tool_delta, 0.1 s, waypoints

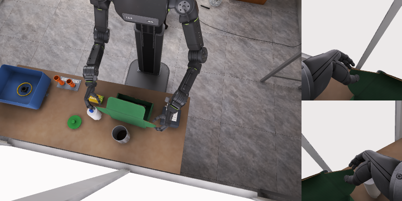R -306 970 302, 57 47 -67, -76 0 -65, 27, tips 13 19 104, 18 59 105, 4 59 105, -10 59 102, -23 61 92. L 31 970 194, -86 47 -22, -24 0 97, 26, tips 13 -20 104, 18 -59 105, 3 -58 105, -10 -60 102, -23 -61 92. Base. Camera 1935, 1 94 33, 100 -1 0

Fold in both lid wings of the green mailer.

R503496506500500500500t501499500m499500500r500500500l501499500 L503504507500500500500t500500500i500500500m500500500r500500500l500500500 B500500500
